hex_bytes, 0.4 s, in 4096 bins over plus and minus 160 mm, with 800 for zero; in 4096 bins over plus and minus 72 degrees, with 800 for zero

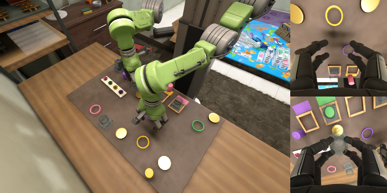R -62 454 424, 8 100 0, 53 -4 -85, 22, tips 18 -18 146, 18 20 146, -18 19 146, -18 -17 146. L 11 500 235, 0 100 1, -73 0 68, 50, tips 18 33 147, 18 -33 147, -18 -32 147, -18 33 147. Base. Camera 606, -3 81 58, 100 3 0

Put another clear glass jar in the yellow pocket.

B39A039737F382189FF12800800800800800800800800800800800800B944C186C7FE7FD7AB99C800800800800800800800800800800800800800800800
